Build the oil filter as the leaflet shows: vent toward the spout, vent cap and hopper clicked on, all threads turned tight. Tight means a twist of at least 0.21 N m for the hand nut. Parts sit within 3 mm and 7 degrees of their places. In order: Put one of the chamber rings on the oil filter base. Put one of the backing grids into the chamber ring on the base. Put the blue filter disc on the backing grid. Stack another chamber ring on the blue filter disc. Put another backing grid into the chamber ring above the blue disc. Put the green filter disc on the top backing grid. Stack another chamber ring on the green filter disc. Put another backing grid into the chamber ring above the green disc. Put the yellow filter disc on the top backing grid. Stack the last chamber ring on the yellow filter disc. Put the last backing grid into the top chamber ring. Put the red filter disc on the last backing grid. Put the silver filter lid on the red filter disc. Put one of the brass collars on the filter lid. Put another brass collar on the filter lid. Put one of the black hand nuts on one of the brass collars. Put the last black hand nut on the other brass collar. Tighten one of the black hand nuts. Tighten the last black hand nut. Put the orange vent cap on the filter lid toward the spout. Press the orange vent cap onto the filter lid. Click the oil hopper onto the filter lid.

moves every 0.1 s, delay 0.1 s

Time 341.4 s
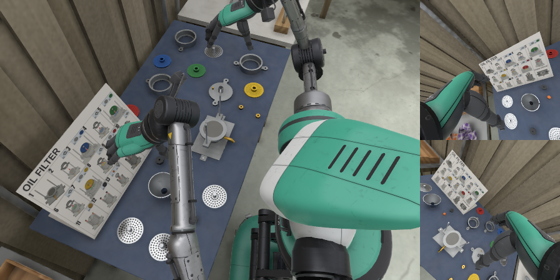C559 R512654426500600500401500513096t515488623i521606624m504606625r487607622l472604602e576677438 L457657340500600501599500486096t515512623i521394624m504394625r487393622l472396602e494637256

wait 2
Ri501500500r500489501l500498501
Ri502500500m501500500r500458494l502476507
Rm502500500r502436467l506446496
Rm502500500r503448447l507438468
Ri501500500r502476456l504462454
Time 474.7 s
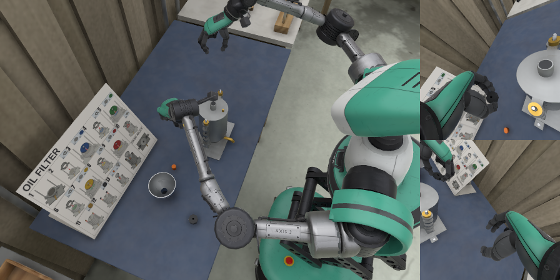C559 R501696468500600500400500491042t515518625i524575625m506575625r490540566l479539559e605676471 L471713404500600500551501414023t516472624i524434625m506434625r490458556l478458551e512688306

L538468528e503480524
L539470529e504478526
L540473530499501500500
L540479531
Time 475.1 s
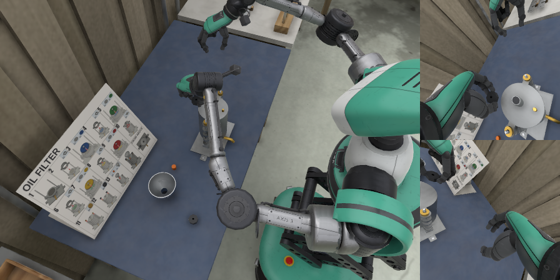C559 R501696469500600500400500490042t515518625i524575625m506575625r490540566l479539559e604676471 L487699416500600500551501414023t516472624i524434625m506434625r490457555l478458551e513679315

L538489529
L533502525
L520512515
L508515506
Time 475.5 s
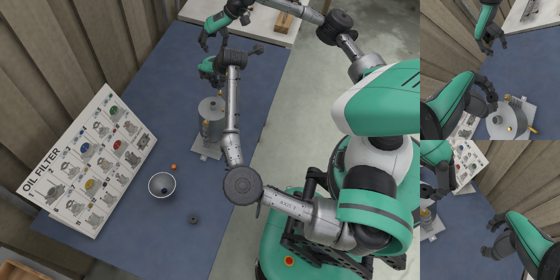C559 R501696469500600500400500490042t515518625i524575625m506575625r490540566l479539559e604676471 L503695428500600499550500414023t516472624i524434625m506434625r490457555l478458551e517676327

L501511500
L500504499501500500500
hold
hold
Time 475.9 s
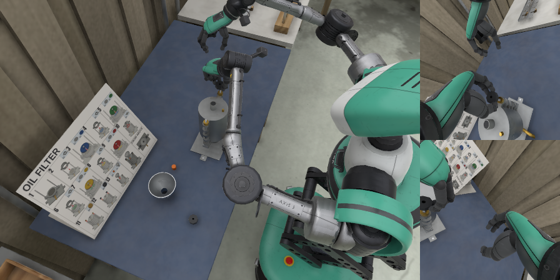C559 R501696469500600500400500490042t515518625i524575625m506575625r490540566l479539559e604676471 L505699430500600500550500414023t516472624i524434625m506434625r490457555l478458551e517678327

hold
hold
L501503499500500499500
L501507499
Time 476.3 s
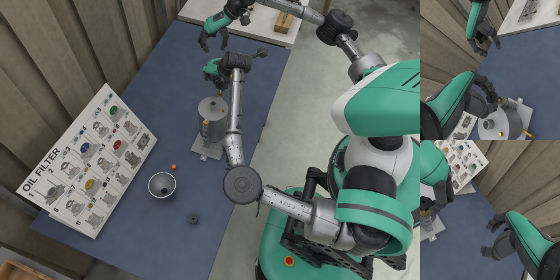C559 R501696469500600500400500490042t515518625i524575625m506575625r490540566l479539559e604676471 L506699430500600500550500414023t516472624i524434625m506434625r490457555l478458551e517678327

L501508500
L501506500
L501505500
L500504499
